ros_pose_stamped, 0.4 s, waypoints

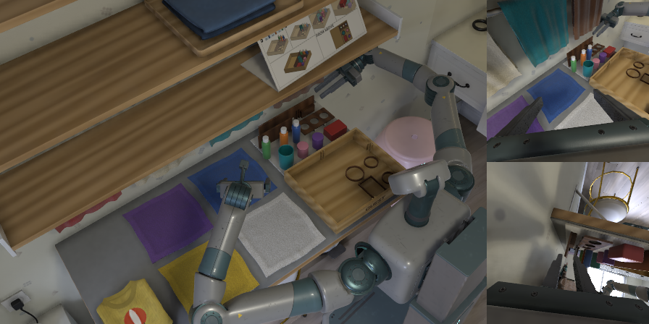R 749 -337 90, 20 91 -36, -98 17 -13, 28. L 532 243 230, 51 -50 -70, -70 -71 0, 128. Base. Camera -301 830 1588, 52 -36 -78, -65 -75 -8
right_pose: {position: {x: 0.7490, y: -0.3367, z: 0.0902}, orientation: {x: -0.558, y: 0.605, z: 0.325, w: 0.466}}
right_gripper: {position: 0.0280}
left_pose: {position: {x: 0.5319, y: 0.2432, z: 0.2299}, orientation: {x: 0.853, y: -0.348, z: 0.362, w: 0.147}}
left_gripper: {position: 0.1280}
base: {forward: 0.0000, left: 0.0000, turn_left: 0.000}

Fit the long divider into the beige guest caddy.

right_pose: {position: {x: 0.7634, y: -0.2700, z: 0.0676}, orientation: {x: -0.547, y: 0.607, z: 0.351, w: 0.456}}
left_pose: {position: {x: 0.5315, y: 0.2430, z: 0.2302}, orientation: {x: 0.852, y: -0.348, z: 0.361, w: 0.147}}
